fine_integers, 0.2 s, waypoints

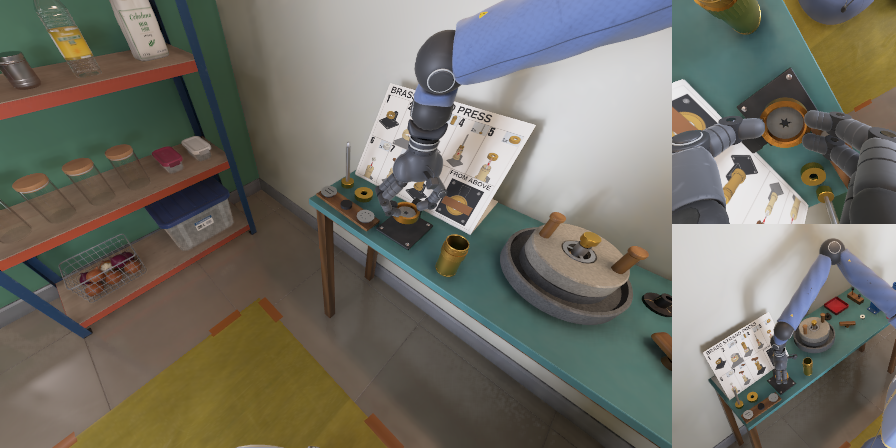R 716 -35 81, 1 0 -100, -36 93 0, 45, tips 0 -34 159, 15 33 160, -15 34 160. Camera 151 12 569, 68 18 -71, 24 -97 -1
71615,-3519,8064,-5669,30793,-11,4536,0,-3441,15891,1517,3298,15964,-1517,3392,15980

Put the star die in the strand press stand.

71603,-3487,9913,-5669,30787,-27,4559,0,-3410,15910,1517,3417,16085,-1517,3405,16017
